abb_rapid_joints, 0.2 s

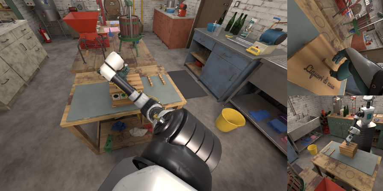R joints 28 34 98 -1 -104 24, 460 -517 195, -24 -22 -95, 74 -67 -3, 29, tips 15 26 124, 24 71 126, 6 68 125, -10 40 66, -21 39 59. Torso joints 355. Base. Head -58 46. Camera 49 -74 657, 34 -59 -73, -85 -53 3
MoveAbsJ [28.2,34.3,97.9,-1.4,-104.4,24.5], vmax, fine, tool0;
g_MoveTo 29.3;
Set_thumb [15.2,25.6,124.0];
Set_index [23.5,71.5,125.8];
Set_middle [6.2,68.4,125.4];
Set_ring [-10.0,40.3,65.9];
Set_little [-21.1,38.7,59.3];
Set_torso [355.4];
Set_base [0.0,0.0,0.0];
Set_head [-58.3,45.7];

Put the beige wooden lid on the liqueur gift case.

MoveAbsJ [32.1,34.8,98.7,-1.3,-108.4,22.2], vmax, fine, tool0;
g_MoveTo 28.2;
Set_thumb [15.4,24.8,124.0];
Set_index [23.5,68.6,125.5];
Set_middle [6.1,68.5,125.4];
Set_ring [-10.1,40.4,66.3];
Set_little [-20.8,38.8,59.3];
Set_base [-0.1,0.0,0.0];
